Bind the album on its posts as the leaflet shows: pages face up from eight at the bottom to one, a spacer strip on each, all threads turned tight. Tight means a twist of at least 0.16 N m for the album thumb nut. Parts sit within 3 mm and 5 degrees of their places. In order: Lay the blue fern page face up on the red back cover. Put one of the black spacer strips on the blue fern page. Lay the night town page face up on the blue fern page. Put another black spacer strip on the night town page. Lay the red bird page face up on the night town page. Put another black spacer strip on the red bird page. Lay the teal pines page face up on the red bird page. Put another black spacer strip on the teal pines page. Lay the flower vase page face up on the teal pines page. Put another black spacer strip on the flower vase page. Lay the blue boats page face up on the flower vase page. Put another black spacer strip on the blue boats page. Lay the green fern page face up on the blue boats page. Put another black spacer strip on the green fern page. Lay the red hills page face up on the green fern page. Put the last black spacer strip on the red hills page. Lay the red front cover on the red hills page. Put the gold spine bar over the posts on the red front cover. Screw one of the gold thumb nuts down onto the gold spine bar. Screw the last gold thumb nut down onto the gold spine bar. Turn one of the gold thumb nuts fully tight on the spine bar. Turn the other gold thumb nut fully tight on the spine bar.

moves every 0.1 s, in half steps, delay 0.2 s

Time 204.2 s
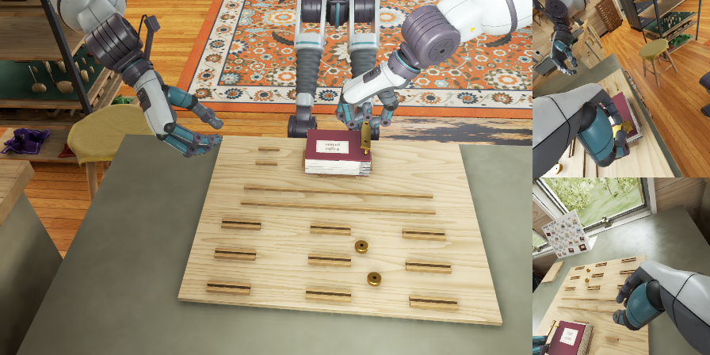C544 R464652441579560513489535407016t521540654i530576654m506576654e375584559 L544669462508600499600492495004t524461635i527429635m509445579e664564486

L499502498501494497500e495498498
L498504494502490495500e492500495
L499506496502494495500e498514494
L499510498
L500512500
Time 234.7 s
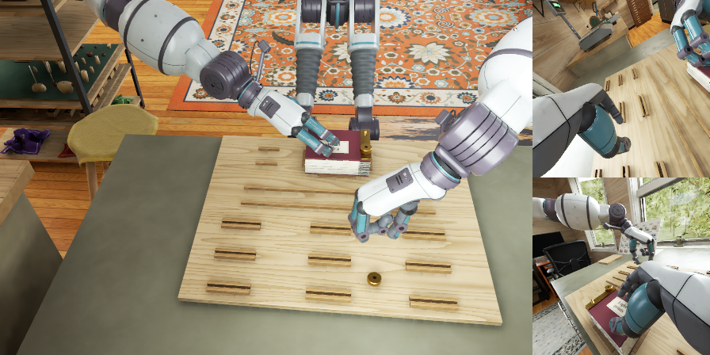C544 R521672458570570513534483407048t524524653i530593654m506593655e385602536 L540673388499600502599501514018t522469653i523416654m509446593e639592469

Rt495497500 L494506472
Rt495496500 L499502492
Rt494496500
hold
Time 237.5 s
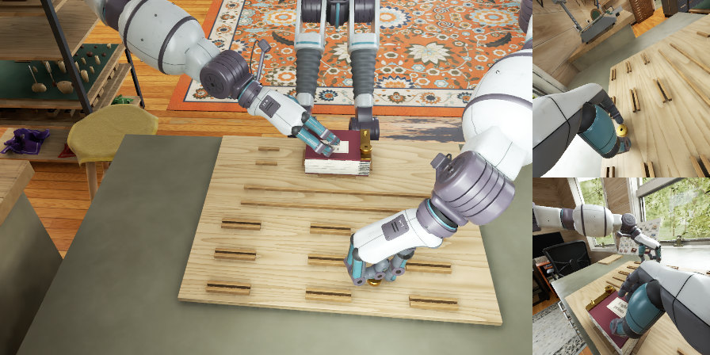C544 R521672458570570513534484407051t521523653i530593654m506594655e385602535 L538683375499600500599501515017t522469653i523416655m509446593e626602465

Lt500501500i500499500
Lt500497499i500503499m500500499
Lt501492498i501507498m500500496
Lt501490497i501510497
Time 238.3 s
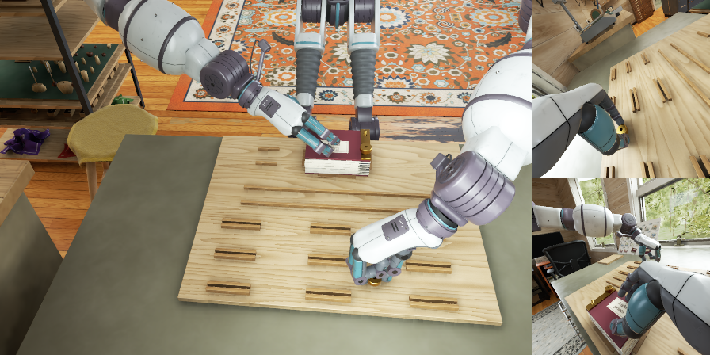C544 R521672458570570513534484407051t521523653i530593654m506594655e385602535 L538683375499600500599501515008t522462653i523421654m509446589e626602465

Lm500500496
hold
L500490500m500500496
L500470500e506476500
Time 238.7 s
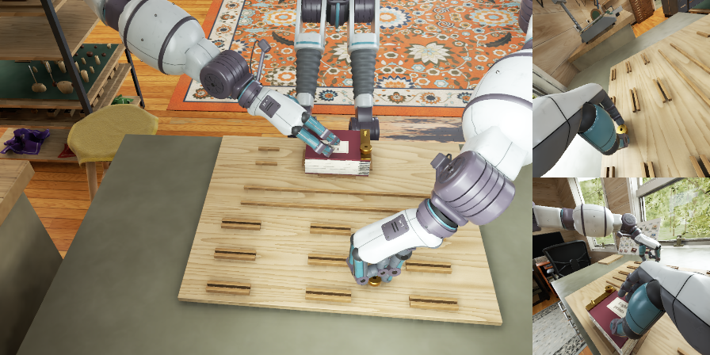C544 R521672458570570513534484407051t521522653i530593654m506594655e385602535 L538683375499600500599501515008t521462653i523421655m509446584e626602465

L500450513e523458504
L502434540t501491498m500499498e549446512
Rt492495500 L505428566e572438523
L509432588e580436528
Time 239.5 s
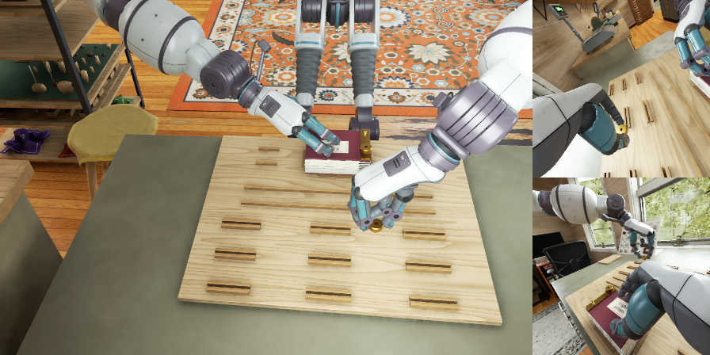C544 R521672458570570513534484407051t521522653i530593654m506594655e385602535 L539663394499600499599501515008t521462653i523421655m509445578e644583471

L510488622e562466541
L511500624e557472541
L510508622e550478537
Rt493495499 L510516622e545478537
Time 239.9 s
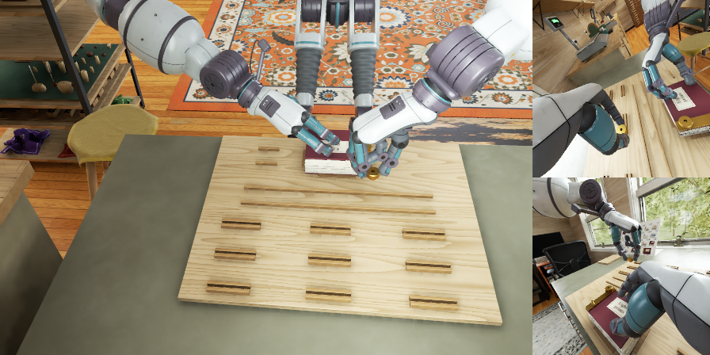C544 R521672458570570513534484407050t521523654i530593654m506594655e385602535 L541656420500600499599501515008t521462653i523421655m509445578e659573480

L509518618e538476533
L510526616e534490528
L508520597e525488523
Rt494495500 L506520576
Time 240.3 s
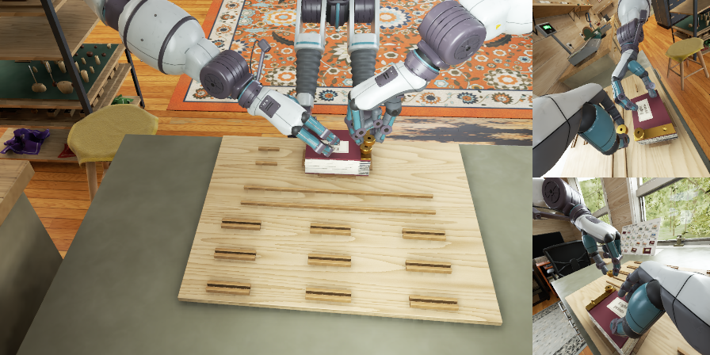C544 R521672459570570514534484407050t521523653i530593654m506594655e385602535 L544659446500600499599500515008t521462653i523421655m509445578e669568488

L503514550
L501504521
hold
hold
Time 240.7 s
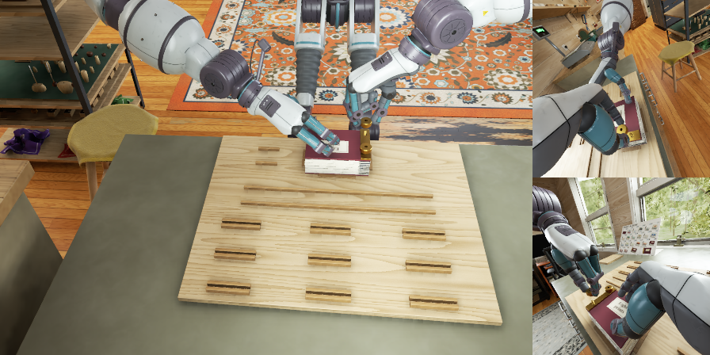C544 R521672459570570514534484407051t521523653i530593654m506594655e385602535 L545663463500600499599501515008t521462653i523421655m509445578e673566492

hold
Rt494496500
L499500498
Rt495496500
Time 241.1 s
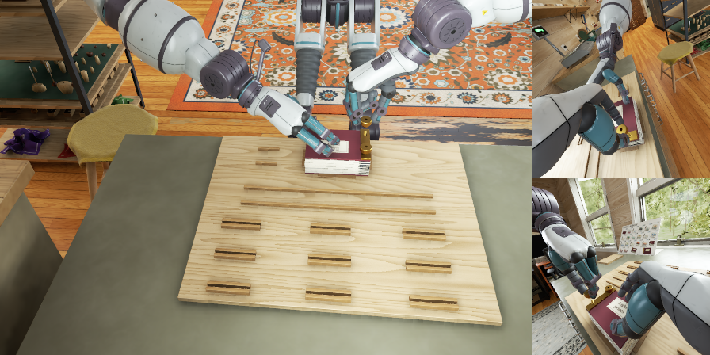C544 R521672458570570514534484407051t521522653i530593654m506594655e385602535 L545663464500600500599500515008t521462653i523421655m509445578e673566492

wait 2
L502508499498500501500
L502514499496500501500
L502514499496500501500
L500512500
L499512498
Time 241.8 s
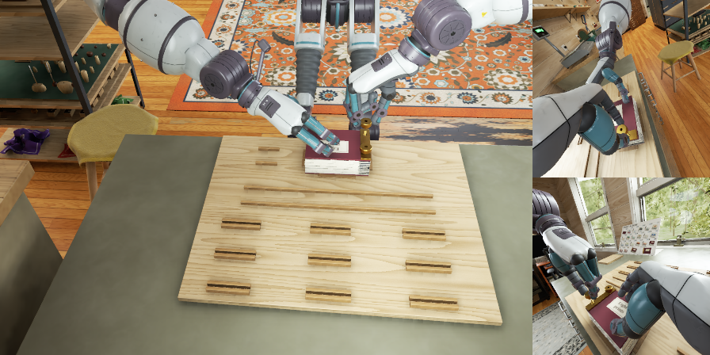C544 R521672458570570514534484407051t521522653i530593654m506594655e385602535 L545664464499600499599501515008t521462653i523421655m509445578e674567492

L497512499
L499508498
L501502497e500494500
L504502499
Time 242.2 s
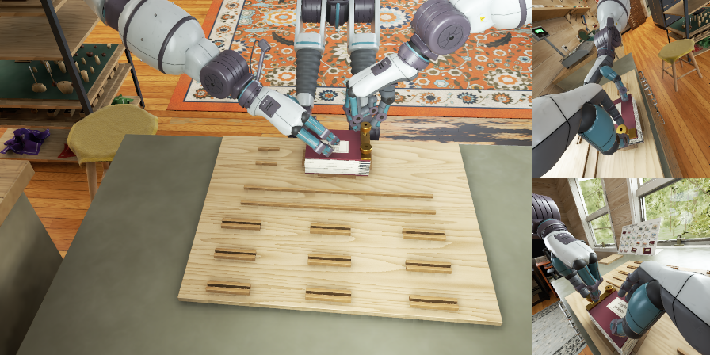C544 R521672458570570514534484407051t521522653i530593654m506594655e385602535 L545667463499600498599501515008t521462653i523421655m509445578e673568491

hold
L501502502
Rt494497500
hold
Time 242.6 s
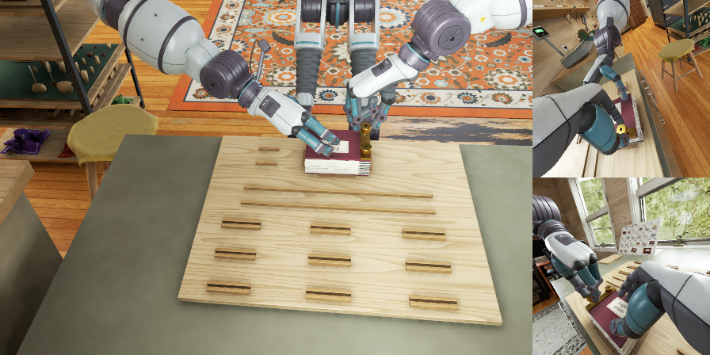C544 R521672458570570513534484407051t521522653i530593654m506594655e385602535 L545667463499600498599501515008t521462653i523421655m509445578e673568492

L499504498
L499506498
L499508498
L500510500
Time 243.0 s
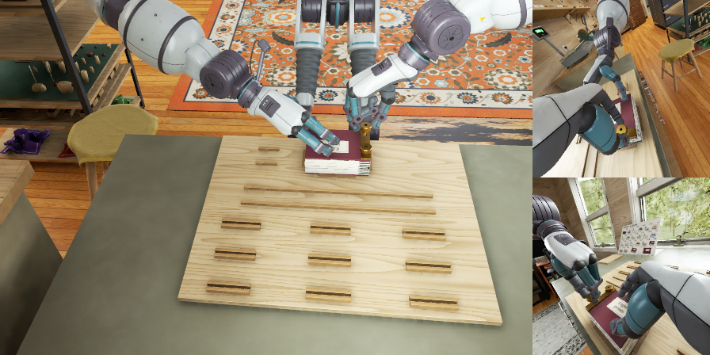C544 R521672459570570514534484407050t521523653i530593654m506594655e385602535 L545667464499600498599501515008t521462653i523421655m509445578e673568492

L500512500
hold
Rt495496500 Lt503492498i501510497
hold
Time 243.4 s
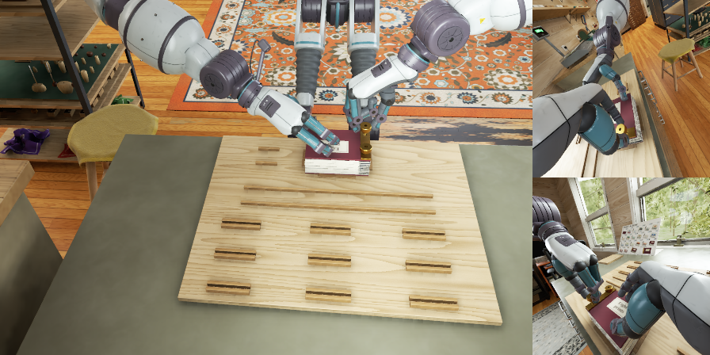C544 R521672459570570514534484407050t521523653i530593654m506594655e385601535 L545668464499600498599502515008t520461653i523421655m509445578e673568491

L500506500
hold
hold
hold
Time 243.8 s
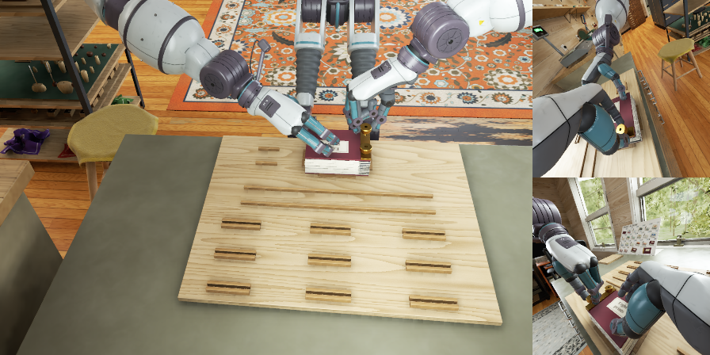C544 R521672458570570514534484407050t521523653i530593654m506594655e385601535 L545669464499600498599501515009t522462653i523422654m509445578e673569491

R497508499
R497510499
R499512498
R499514498t494497500
Rt493497500
hold
Rt492497500
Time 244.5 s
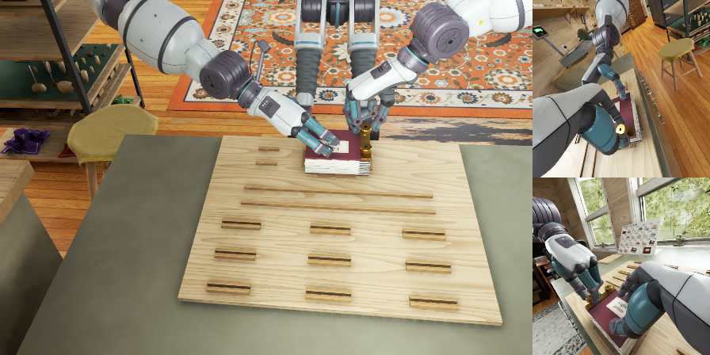C544 R521672458570570514534484407050t523523653i530593654m506594655e385601535 L545669464499600498599501515009t522462653i523422654m509445578e673569491

hold
Rt491497499
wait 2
Rt491497500 L500502500494500500500
Rm500499500 L501502502487500500500e511510507
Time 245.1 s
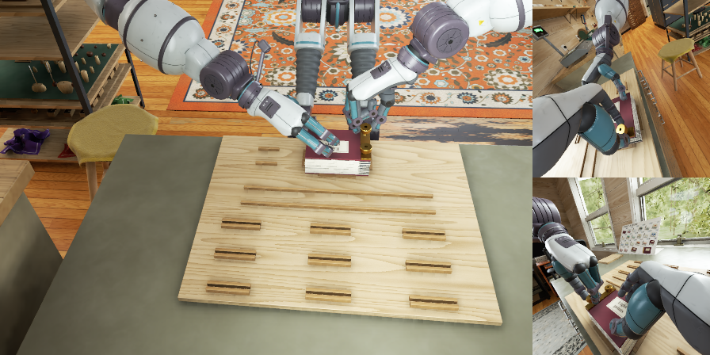C544 R521672458570570514534484407051t522522653i530593654m506594655e385601535 L545669464499600498599501515009t522462653i523422654m509445578e673569491

L501502504485500499500e513522508
Rt490497500 L501502504487500498500t500491498i501509498
Rt490498500 L501504502492500501500
L499502498
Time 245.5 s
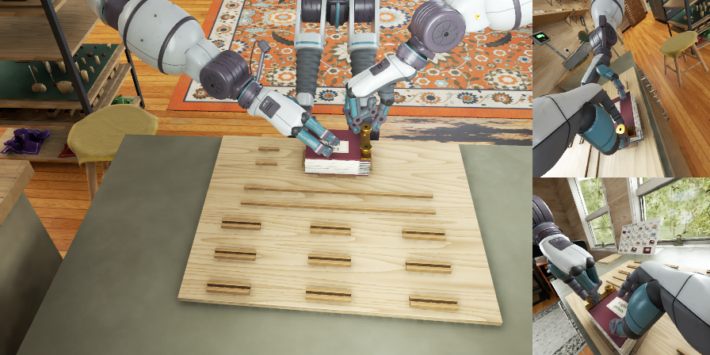C544 R521672458570570514534484407050t522523653i530593654m506593655e385601535 L545669464499599489599502515009t522462653i523422654m509445578e675571492

L499504498
L499504498
Rt490498499
hold
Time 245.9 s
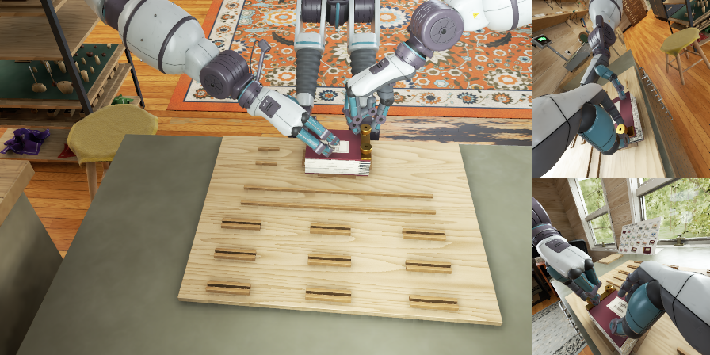C544 R521672458570570514534485407050t522523653i530593654m506593655e385601535 L545669464499599487599503515009t522462653i523422655m509445578e675573493

Rt490497499
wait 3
Rt490498500
L501502497
hold
hold
L507504495506500498500t500495499i501505499e503504501
L514504493514500497500t500501500i500501500e503508503
L518504491516498498500i500501500e511510507
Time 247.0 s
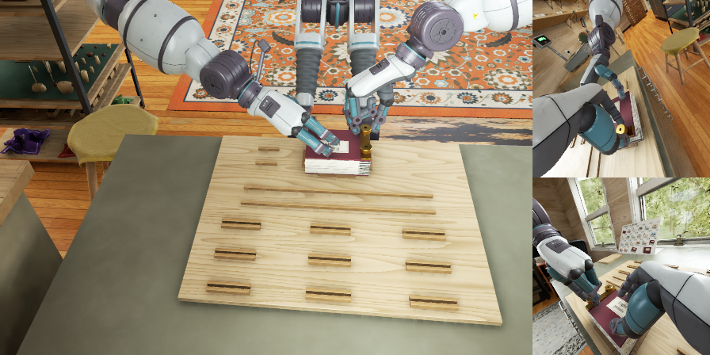C544 R521672459570570514534485407049t522523653i530593654m506593655e385601535 L545669464499599487599503514009t522462653i523421655m509445578e675573492

Re501506502 L519504495517498500500t500503500i500502499e512514509
Rt490496500 L519504510513500500500i500504499
L518506527508500499500t500502500i501506498
Rt490496499 L522502526t500505500i501507498m500500501
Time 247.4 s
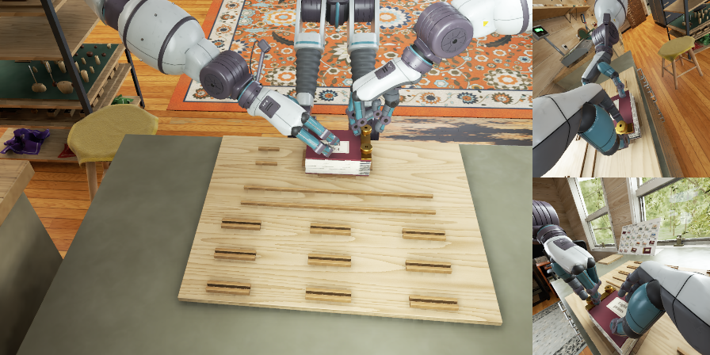C544 R521672458570570514534484407049t522524653i530593654m506593655e385601535 L548670464499600498599501515015t522463653i522412656m509445578e677574493

Rt490496499 L531504516t500505500m500501507
Rt490495499 L535502498t500504500i501509498m500502509
L533502480i500508498m500501509
L523502464m499500507
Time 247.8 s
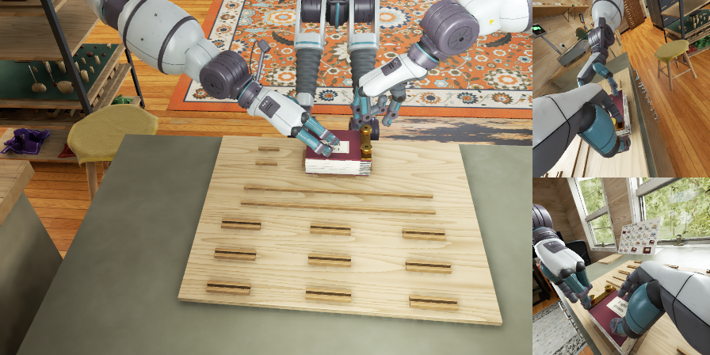C544 R521672459570570514534484407049t522524653i530593654m506593655e385601534 L553670469500600500599500515018t522468653i523412655m509446583e681576497

Rt492495500 L510502458i498500500m499499505e494496496
Rt492495500e498520507 L494504460i498495501
L480504467i498493502
L472506482i498491502m500500501
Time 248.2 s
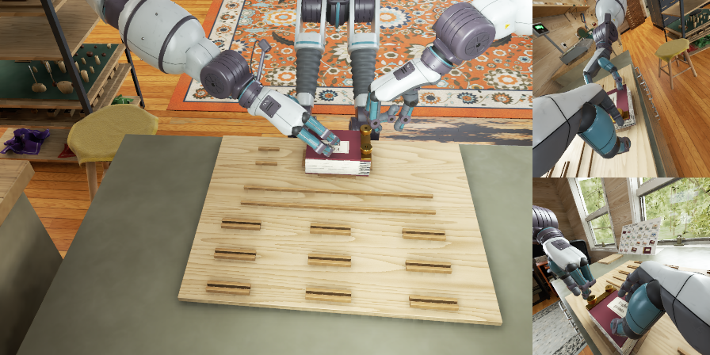C544 R521672458570570514534484407050t521523653i530593654m506593655e385600534 L557669463499600500599501515014t522469653i524422653m508446592e684577500

L467504497i497489502e473492473
Re498516507 L470504517i497490501e478488480
L477502532i498492501e490488491
L492502541e503496503
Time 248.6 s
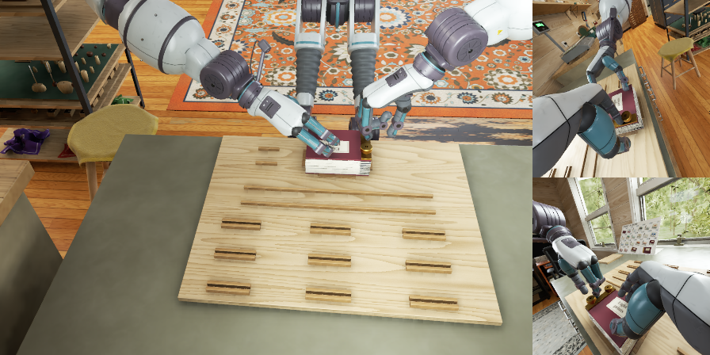C544 R521672458570570514534485407051t522522653i530593654m506593655e385600534 L551669459499600500599500516018t522469653i523415654m508446593e679577495

L504500539i499503500
R498512501 L517502530i500506499
L525500516i500509499
L532502499i501511499
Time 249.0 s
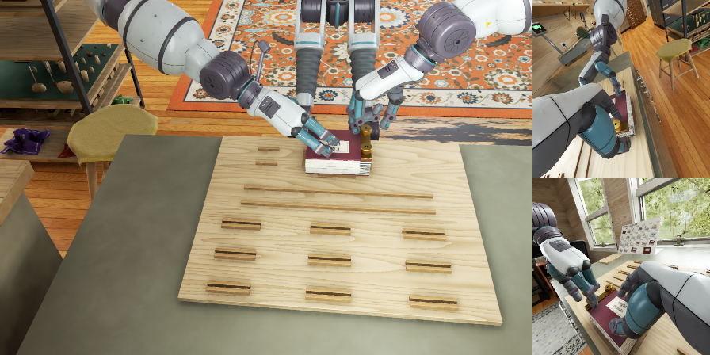C544 R521672458570570514534484407050t523523653i530593654m506593655e385601535 L550670467500600500599500515023t522469653i521405656m508446593e678575495

Rt490495500 L532502482i501514499
L525500463i500514498
L514500450i498509498e497498499
Rt491494500 L496502455e481492483
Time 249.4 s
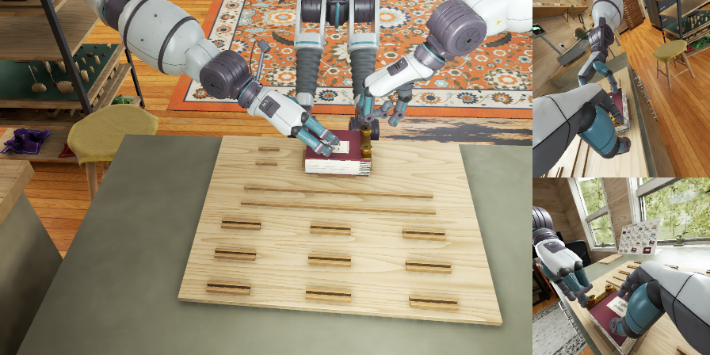C544 R521672459570570513534484407048t522524653i530593654m506593655e385602535 L556670468500600500599500514018t522469653i524416655m508446593e683577500

L481504466i498496501
Rt491494500 L472502480i497494501
L470506500i497493501
Rt491495500 L473502518i497491501
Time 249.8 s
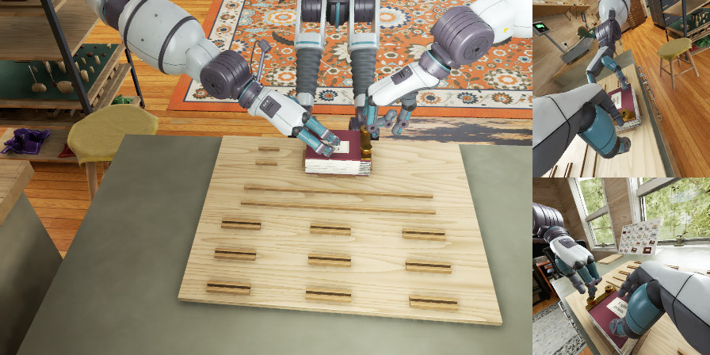C544 R521672458570570514534484407050t522523653i530593654m506593655e385601535 L554670459500600500599500515015t522469653i524422653m508446593e681576497

L479502531i497492501
Rm500501500 L490502542
L502502542e510492509
L518502532i499507499
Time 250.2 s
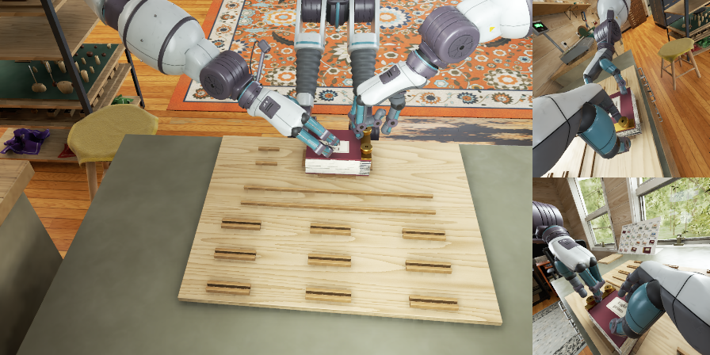C544 R521672458570570514534485407050t523523653i530593654m506593655e385601535 L549670463500600500599500516022t522469653i521408655m508446593e678575494

L528500518i500509499
L533502498i500511499
L533502480i500513498
Rt490493499 L525500463i499510498
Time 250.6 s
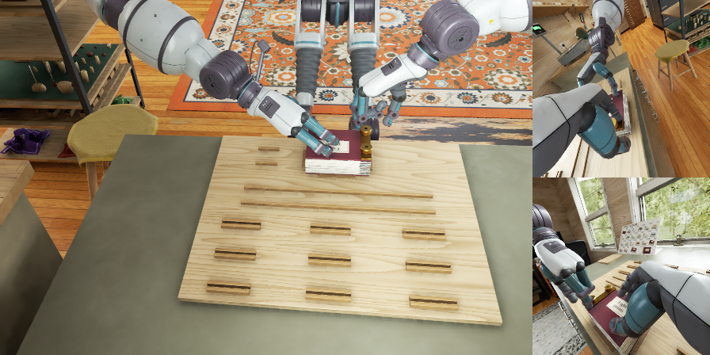C544 R521672459570570514534484407049t523524653i530593654m506594655e385601535 L552670469500600500599500515023t522469653i522407656m508446593e681575497

L512500451i498504499
L495502457i498498500
L481504466i497495501
Rt491494500 L473502484i497494501e472490474
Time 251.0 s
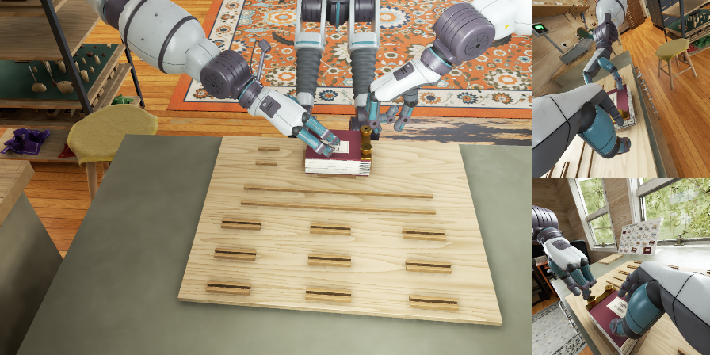C544 R521672458570570514534484407051t522523653i530593654m506594655e385601535 L557670463499600500599501515015t522469653i524422653m508446593e683576500

L470502498i497491501e472484476
L470502517i497491501e476490481
L477500532i497493501
Rt491495500 L490500542i497497500
